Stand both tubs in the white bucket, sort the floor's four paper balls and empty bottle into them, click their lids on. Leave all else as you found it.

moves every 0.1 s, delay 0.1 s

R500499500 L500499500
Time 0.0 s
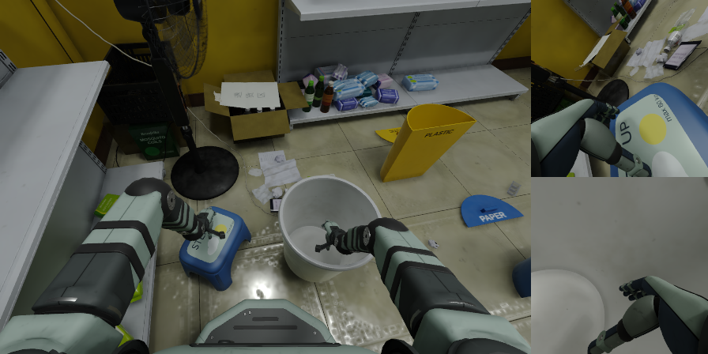C553 R564730342500600500501500600080t513490603i518589604m503590605r489590602e564615294 L447710349500600501500501400080t513510603i518411604m503411605r489410602e444595306 E500553

E492500
E470499
E438497
R500499499 E405495
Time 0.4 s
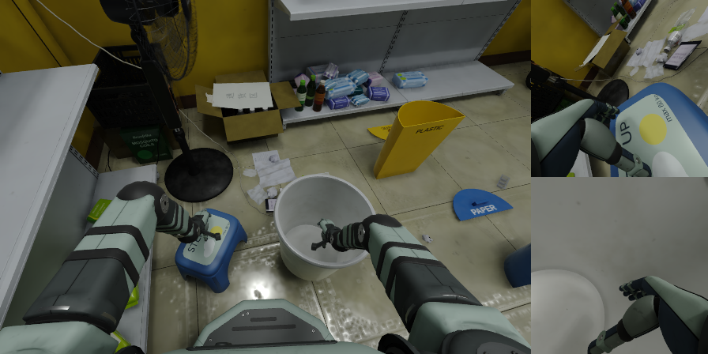C553 R557730346500600499494501600080t513490603i518589604m503590605r489590602e560615298 L439710345500600501507501400080t513510603i518411604m503411605r489410602e439595302 E496553

E377494
E358493
E352493
E358493
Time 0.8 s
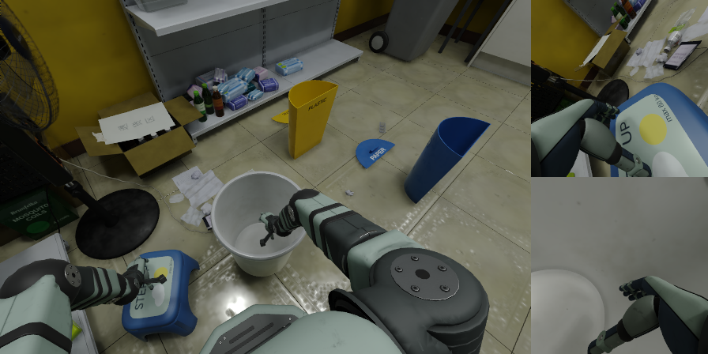C551 R492730358500600499445501584080t513490603i518589604m503590605r489590602e518616319 L391711299500600501556501417080t513510603i518411604m503411605r489410602e412595262 E466552

E374494
E401495
E436497
hold
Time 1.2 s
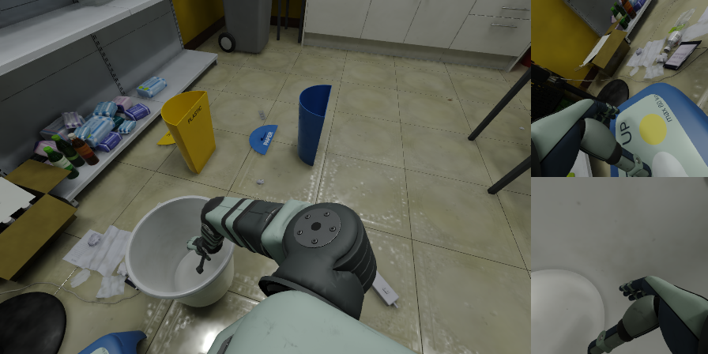C550 R429731337500600500411501545080t513490603i518589604m503590605r489590602e472616316 L371711235499600500590501456080t513510603i518411604m503411605r489410602e408596214 E436550

hold
hold
hold
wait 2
R498483500 L502485499501501502500
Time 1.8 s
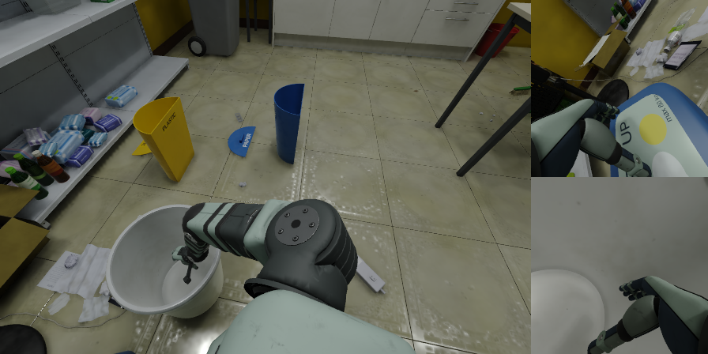C550 R422731332500600500408501538080t513490603i518589604m503590605r489590602e466616314 L371711226499600500593501462080t513510603i518411604m503411605r489410602e410596207 E432550

R495466500 L504469499502503504500
R493452500 L504457499503504505500
R494448500 L505453499503504505500
R494445500 L505450499503504505500
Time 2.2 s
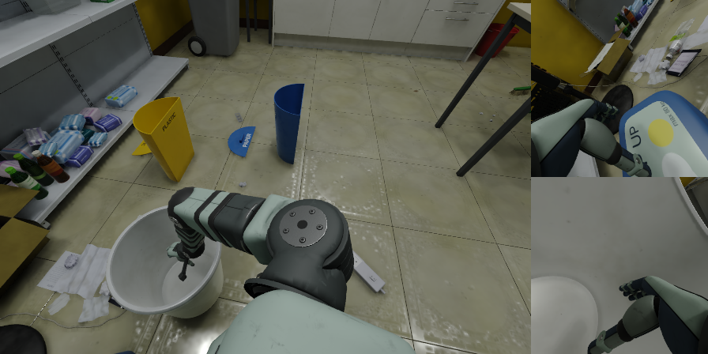C550 R420719331500600500408500538080t513490603i518589604m503590605r489590602e459603318 L372700225495600503591506459080t513510603i518411604m503411605r489410602e407585208 E432550

R496446500 L505450499503505505500
R497445499 L505450499502505505500
R498444498 L505451499503504505500
R500445498 L504455499503504505500
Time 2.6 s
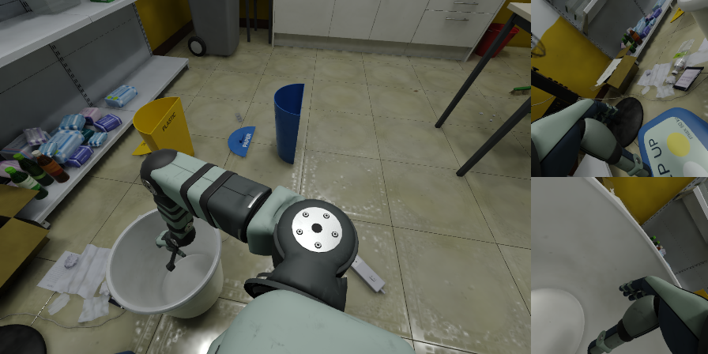C550 R418695331500600500408500538080t513490603i518589604m503590605r489590602e454578321 L374679225487599507587515454080t513510603i518411604m503411605r489410602e407566209 E432550

R501445499 L504459499502504505500
R502445498501499502500 L504464499502503504500
R503447497502497505500 L503469499502503503500
R505457497503494508500 L502474499502503502500
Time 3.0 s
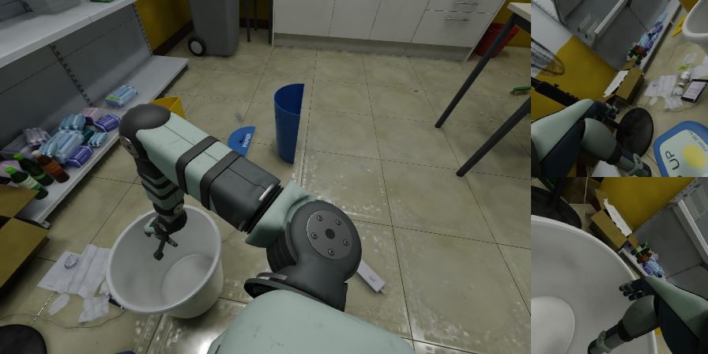C550 R418672330499600500407499537080t513490603i518589604m503590605r489590602e457555322 L376661225481597511584523450080t513510603i518411604m503411605r489410602e410552209 E432550

R505468497503492511500e517482512 L502479499502502502500
R505478498503492511500 L502488500
R504483499503493510500
R504487498503494508500 L501500500500500500500
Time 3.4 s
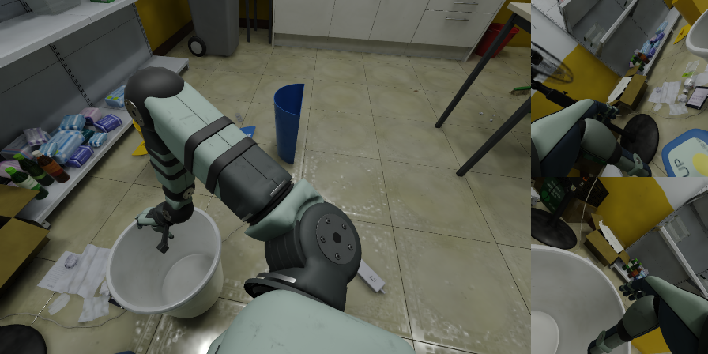C550 R419657329484599504405484528080t513490603i518589604m503590605r489590602e463545325 L376652225478597514581526448080t513510603i518411604m503411605r489410602e412545207 E432550

R503489499502496507500
R502493499501498504500
hold
hold
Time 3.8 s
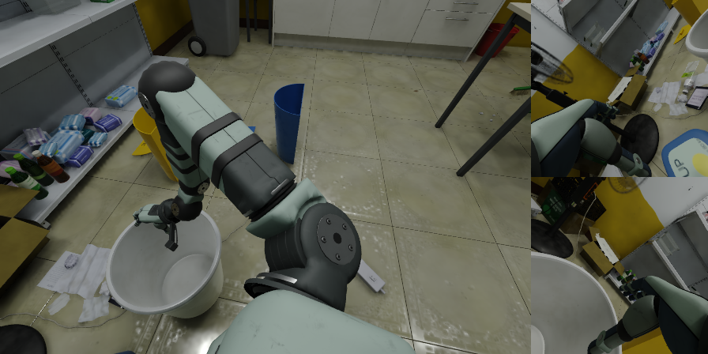C550 R420652329475597506406474521080t513490603i518589604m503590605r489590602e466545328 L376652225478597514581526448080t513510603i518411604m503411605r489410602e412545207 E432550

hold
L500499499
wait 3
B500500498
B500500494
B500500487
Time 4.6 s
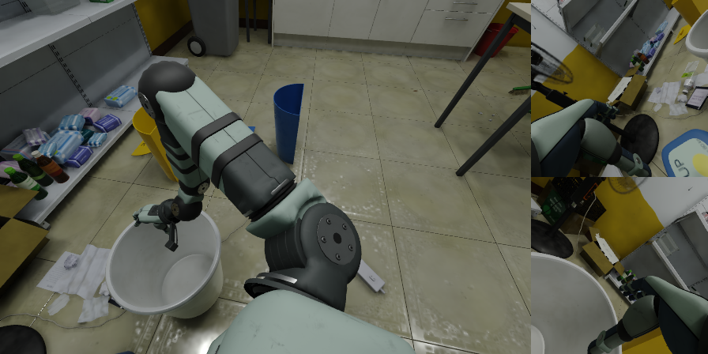C550 R420652329475597506406474521080t513490603i518589604m503590605r489590602e466545328 L376652225478597514581526448080t513510603i518411604m503411605r489410602e412545207 E432550

R501499500 B500500479
B500500472
B500500465
B500500459
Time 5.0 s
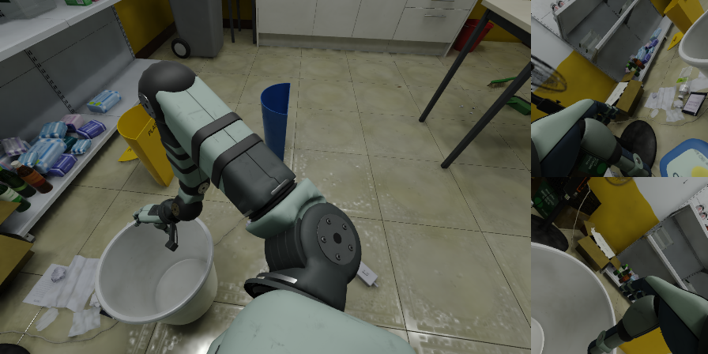C550 R420652329475597506406474521080t513490603i518589604m503590605r489590602e465545328 L376652225478597514581526448080t513510603i518411604m503411605r489410602e412545206 E432550

B500500453
B500500446
B500500441
B500500435
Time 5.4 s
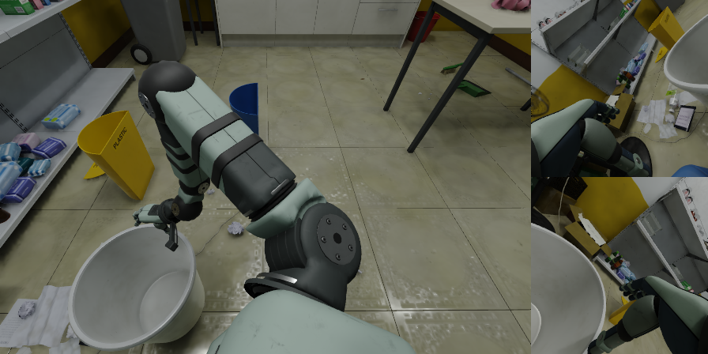C550 R420652329475597506406474521080t513490603i518589604m503590605r489590602e464545327 L376652225478597514581526448080t513510603i518411604m503411605r489410602e412545205 E432550

B500500431
B500500428
B500500425
B500500421
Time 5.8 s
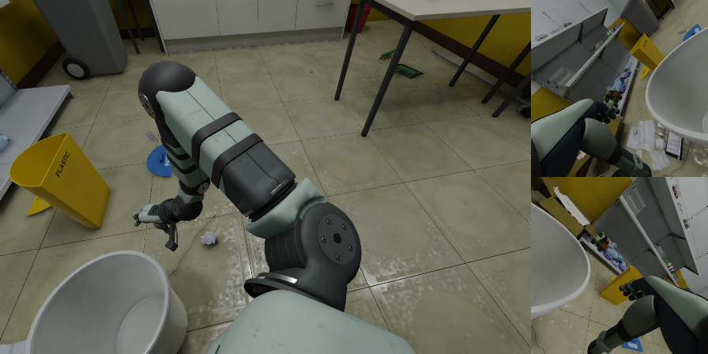C550 R420652329475597506406474521080t513490603i518589604m503590605r489590602e464545327 L376652225478597514581526448080t513510603i518411604m503411605r489410602e413545204 E432550

B500500418
B500500417
B500500415
B500500415
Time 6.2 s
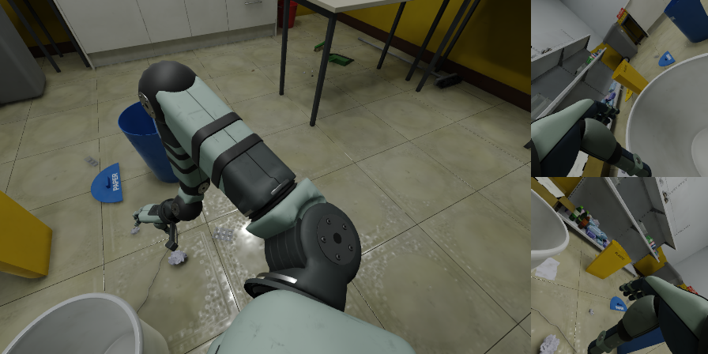C550 R420652329475597506406474521080t513490603i518589604m503590605r489590602e464545327 L376652225478597514581526448080t513510603i518411604m503411605r489410602e413545204 E432550

B500500414
B500500415
B500500417
B500500419
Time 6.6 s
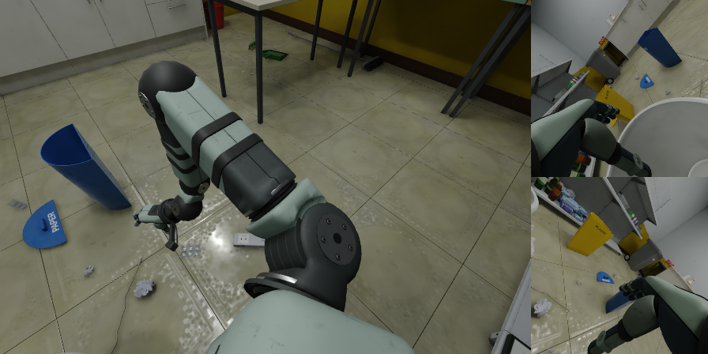C550 R420652329475597506406474521080t513490603i518589604m503590605r489590602e463545327 L376652225478597514581526448080t513510603i518411604m503411605r489410602e413545204 E432550

B500500422
B500500425
B500500429
B500500433
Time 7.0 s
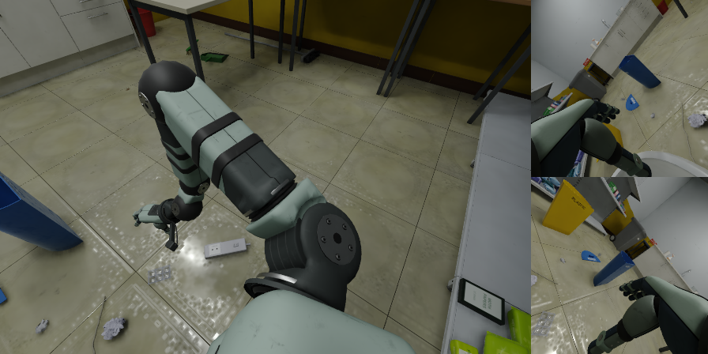C550 R420652329475597506406474521080t513490603i518589604m503590605r489590602e464545327 L376652225478597514581526448080t513510603i518411604m503411605r489410602e413545205 E432550

B500500437
B500500442
B500500448
B500500454
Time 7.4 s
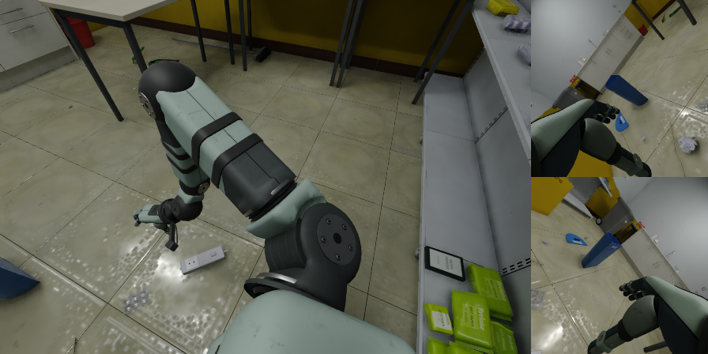C550 R420652329475597506406474521080t513490603i518589604m503590605r489590602e465545327 L376652225478597514581526448080t513510603i518411604m503411605r489410602e412545205 E432550

B500500460
B500500467
B500500474
B500500481
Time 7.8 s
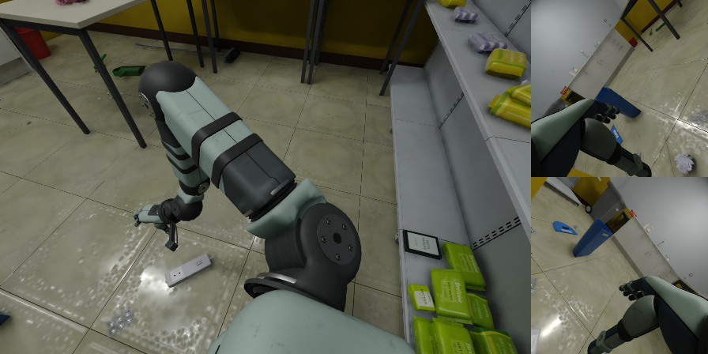C550 R420652329475597506406474521080t513490603i518589604m503590605r489590602e466545328 L376652225478597514581526448080t513510603i518411604m503411605r489410602e412545206 E432550

B500500488
hold
hold
hold
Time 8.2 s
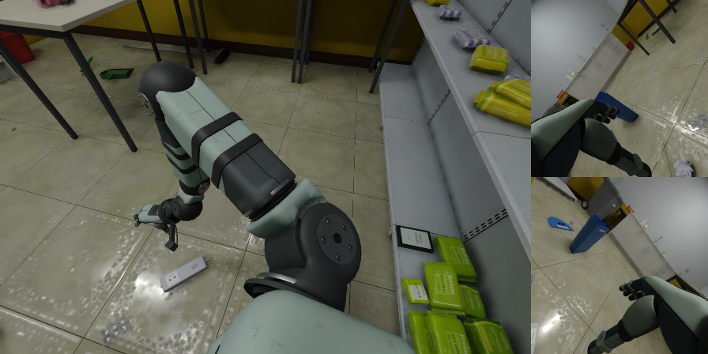C550 R420652329475597506406474521080t513490603i518589604m503590605r489590602e467545328 L376652225478597514581526448080t513510603i518411604m503411605r489410602e412545207 E432550

hold
hold
Re502500498 Le502500500
R501498500e503500497 Le504500500
Re504500497 L500498499e506500500
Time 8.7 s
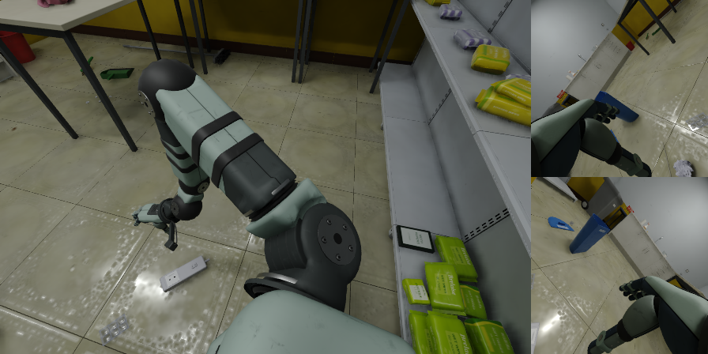C550 R420651329475597506406474521080t513490603i518589604m503590605r489590602e467543328 L376651225478597514581526448080t513510603i518411604m503411605r489410602e412544207 E432550

Re505500496 Le506500500
Re505501495 Le508501499
Re506501494 L501499500e509501499
Re507501493 Le510501500
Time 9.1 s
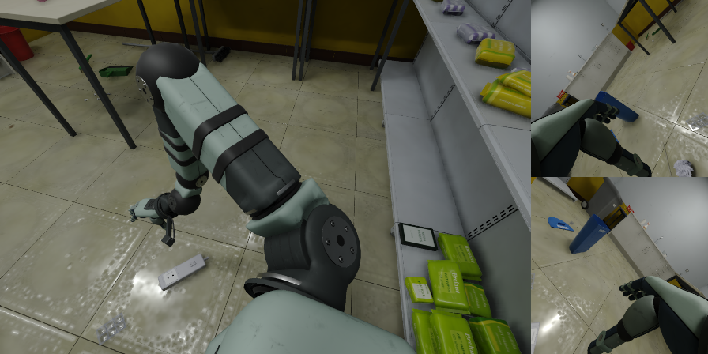C550 R420645329475597506406474521080t513490603i518589604m503590605r489590602e469538327 L376645225478597514581526448080t513510603i518411604m503411605r489410602e415538207 E432550

Re508501492 Le511502500
Re509502491 Le512503499
Re510502491 Le513503499
R500498500e510502490 Le514503500
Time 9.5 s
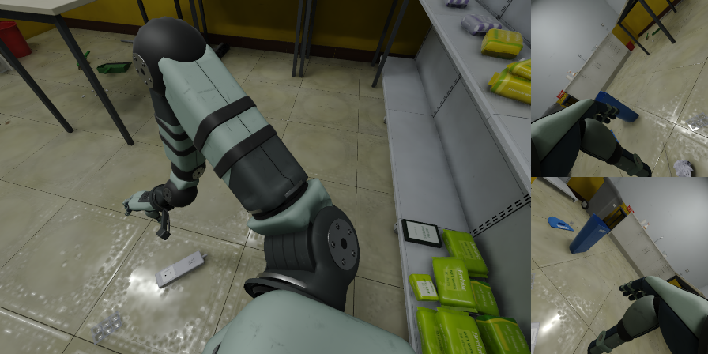C550 R420636329475597506406474521080t513490603i518589604m503590605r489590602e473530323 L376636225478597514581526448080t513510603i518411604m503411605r489410602e420530206 E432550

Re510503489 Le514504500
Re510504489 Le515505499
Re511505489 Le515505499
Re511505489 Le515506499
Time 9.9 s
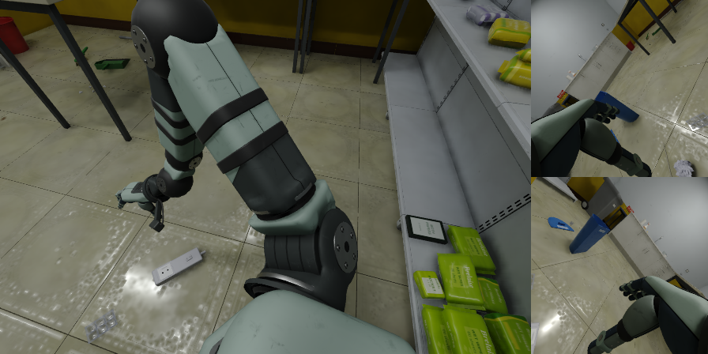C550 R419627329475597506406474521080t513490603i518589604m503590605r489590602e477522319 L376627225478597514581526448080t513510603i518411604m503411605r489410602e426523206 E432550

Re511506488 L500500500e515507499
Re511507488 Le515508499
Re509506490 Le513507499
Re507505492 Le511506500
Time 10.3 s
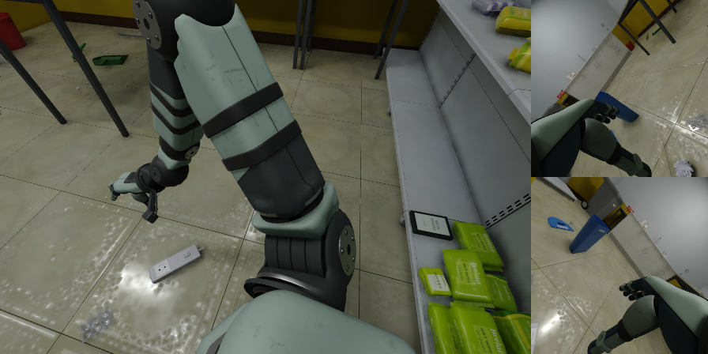C550 R419618329475597506406474521080t513490603i518589604m503590605r489590602e482515314 L376618225478597514581526448080t513510603i518411604m503411605r489410602e433516205 E432550

R500500499e505505494 Le508505500
Re504505496 Le506505500
hold
hold
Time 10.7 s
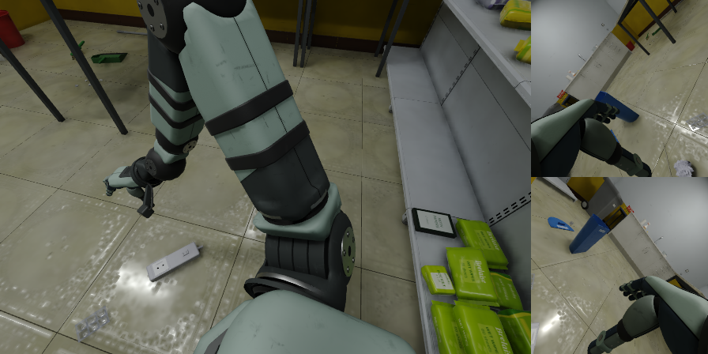C550 R419614329475597506406474521080t513490603i518589604m503590605r489590602e485513311 L376614225478597514581526448080t513510603i518411604m503411605r489410602e437514205 E432550

hold
R501500500
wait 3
B500499500
B500495503
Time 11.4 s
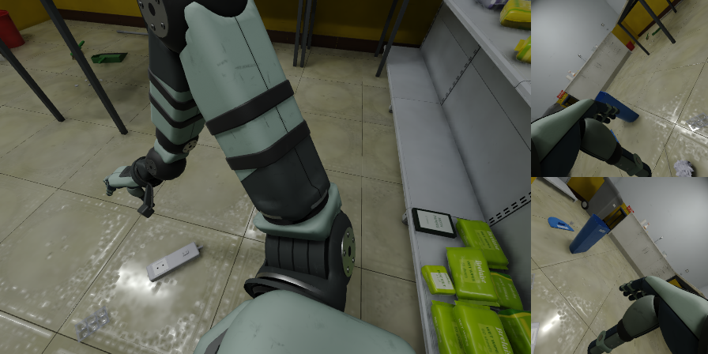C550 R419614329475597506406474521080t513490603i518589604m503590605r489590602e486513311 L376614225478597514581526448080t513510603i518411604m503411605r489410602e437514205 E432550

B500490507
L501500500 B500484511
B501479515
B501474519
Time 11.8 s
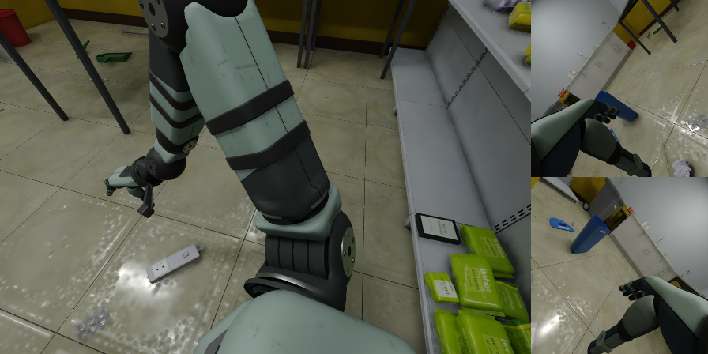C549 R420614329475597506406474521080t513490603i518589604m503590605r489590602e486513311 L376614225478597514581526448080t513510603i518411604m503411605r489410602e436514205 E432550

B501470523
B501465526
B502460529
B502455532
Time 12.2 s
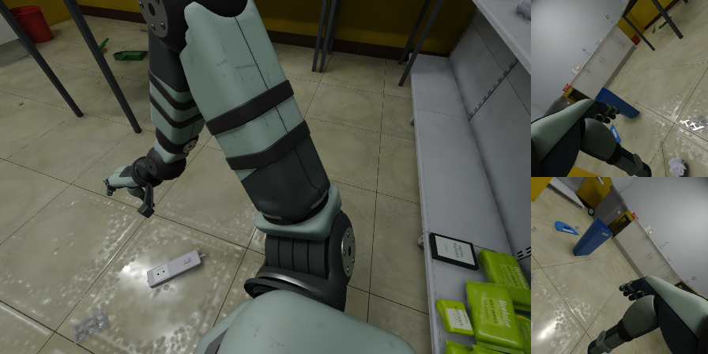C549 R419614329475597506406474521080t513490603i518589604m503590605r489590602e486513310 L376614225478597514581526448080t513510603i518411604m503411605r489410602e436514204 E432550

B502451536
B502447539
B503444542
B504440544
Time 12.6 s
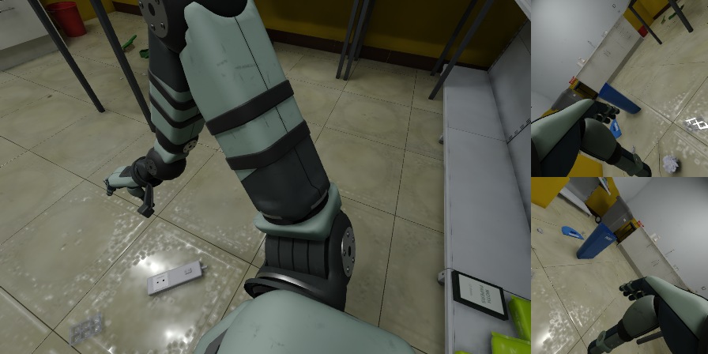C549 R419614329475597506406474521080t513490603i518589604m503590605r489590602e486513309 L376614225478597514581526448080t513510603i518411604m503411605r489410602e435514204 E432550

B504437546
B504434548
B504431551
B504431551
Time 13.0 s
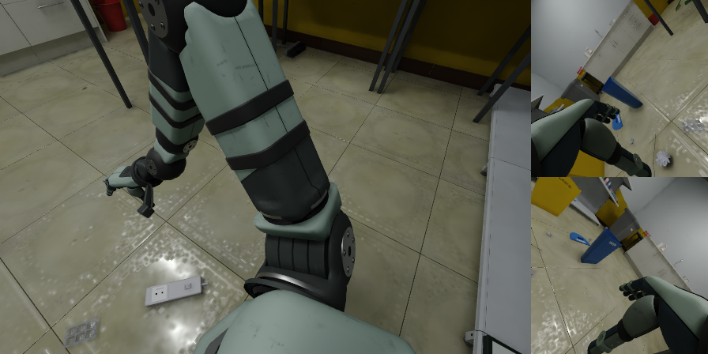C549 R419614329475597506406474521080t513490603i518589604m503590605r489590602e486513309 L376614225478597514581526448080t513510603i518411604m503411605r489410602e435514203 E432550

B504429552
B504427553
B505426554
B505425555
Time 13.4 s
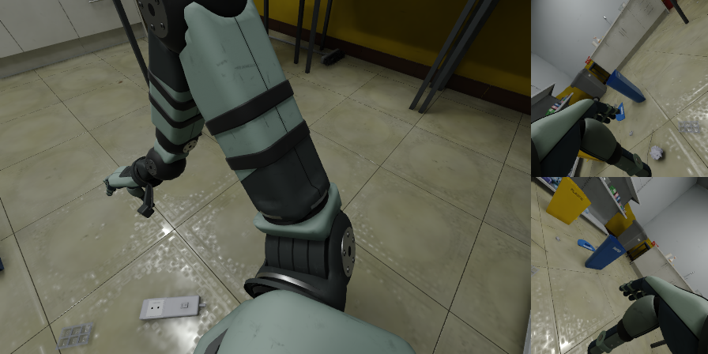C550 R419614329475597506406474521080t513490603i518589604m503590605r489590602e486513308 L376614225478597514581526448080t513510603i518411604m503411605r489410602e435514203 E432550

B505424556
B505424556
B505426555
B504427554
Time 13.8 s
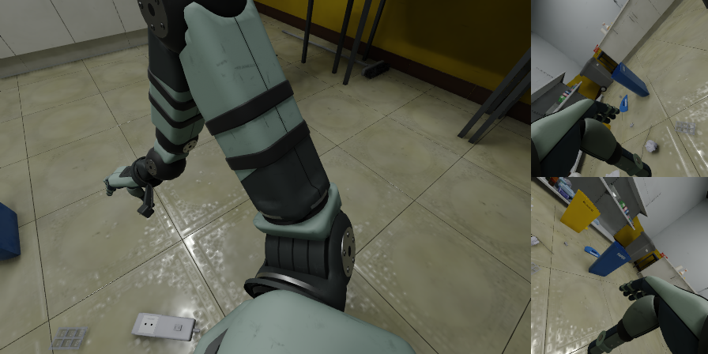C550 R419614329475597506406474521080t513490603i518589604m503590605r489590602e486513308 L376614225478597514581526448080t513510603i518411604m503411605r489410602e435514203 E432550

B504429552
B504429552
B504431550
B504434548
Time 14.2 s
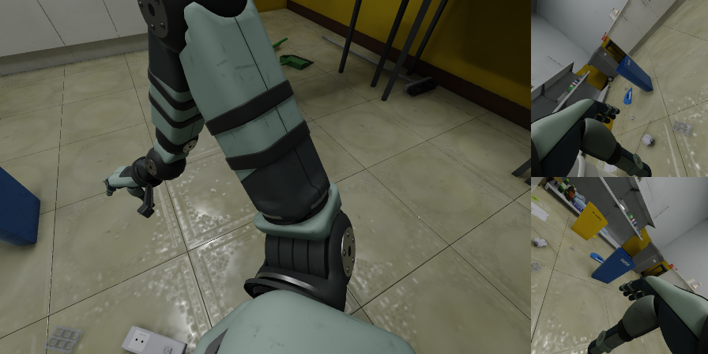C550 R419614329475597506406474521080t513490603i518589604m503590605r489590602e485513308 L376614225478597514581526448080t513510603i518411604m503411605r489410602e435514203 E432550

B504437547
B503440545
B503443542
B503447539
